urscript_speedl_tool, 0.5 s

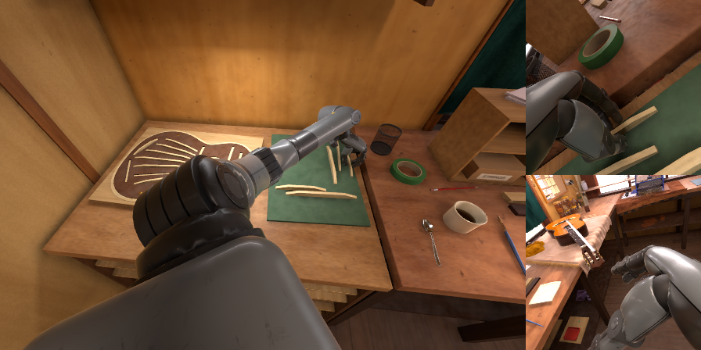R 522 233 -287, 14 65 75, 98 3 -21, 96, tips 17 -13 122, 29 106 123, 6 107 125, -18 107 121. L 342 589 589, 6 100 0, -99 6 11, 15, tips 17 -31 124, 25 -62 125, 6 -63 124, -13 -40 66. Base. Head 62 48. Camera 1477, 0 75 67, 100 0 0

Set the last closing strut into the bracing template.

speedl(in_tool([0.000, 0.000, 0.000, 0.00, 0.00, 0.00]), a=5) # right
rq_move(0) # right
set_thumb([0.000, 0.000, 0.000]) # right
set_index([0.000, 0.000, 0.000]) # right
set_middle([0.000, 0.000, 0.000]) # right
set_ring([0.000, 0.000, 0.000]) # right
speedl(in_tool([-0.001, -0.002, -0.001, 0.00, 0.00, 0.00]), a=5) # left
rq_move(248) # left
set_thumb([0.000, -0.015, -0.001]) # left
set_index([0.000, 0.012, 0.000]) # left
set_middle([0.000, 0.013, 0.000]) # left
set_ring([0.000, 0.000, 0.000]) # left
set_base([0.000, 0.000, 0.000])
set_head([0.00, 0.00])
